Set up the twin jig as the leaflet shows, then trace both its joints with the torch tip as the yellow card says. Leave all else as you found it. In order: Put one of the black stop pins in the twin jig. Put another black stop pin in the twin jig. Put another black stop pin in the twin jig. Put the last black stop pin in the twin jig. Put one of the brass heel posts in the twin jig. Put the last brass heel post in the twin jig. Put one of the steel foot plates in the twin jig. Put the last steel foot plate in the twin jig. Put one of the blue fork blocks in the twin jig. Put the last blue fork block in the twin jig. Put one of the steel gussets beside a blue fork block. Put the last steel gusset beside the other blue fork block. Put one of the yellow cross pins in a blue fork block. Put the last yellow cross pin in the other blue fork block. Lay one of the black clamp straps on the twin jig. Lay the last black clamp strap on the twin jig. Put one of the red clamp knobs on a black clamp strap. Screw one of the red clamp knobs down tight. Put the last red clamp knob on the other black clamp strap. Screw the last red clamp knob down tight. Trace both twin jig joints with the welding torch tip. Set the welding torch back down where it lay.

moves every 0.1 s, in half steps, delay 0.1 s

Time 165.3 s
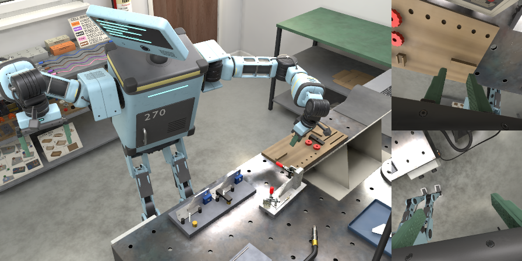C536 R387676474500600500412500453110e342643533 L604752574478595522428499431034e597695636

L584518561503498501500
L584520564504498502500
L584522564504498502500
L579524560e503500493
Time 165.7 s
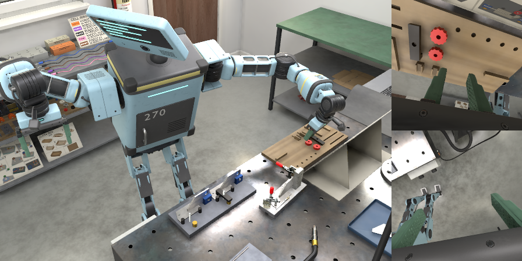C536 R387676474500600500412500453110e342643533 L623756588475594524429499430034e596696640

L572526553503500501500e502502484
L552530538
L526536517502500499500
L508530504
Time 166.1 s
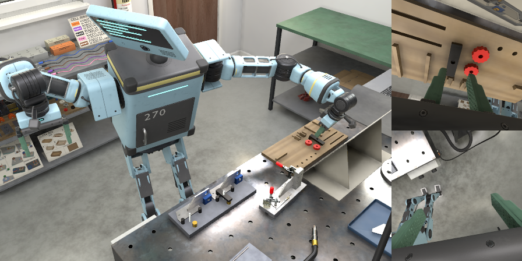C536 R387676474500600500412500453110e342643533 L638762600474593525429499429034e596697637

hold
L500502500
hold
hold
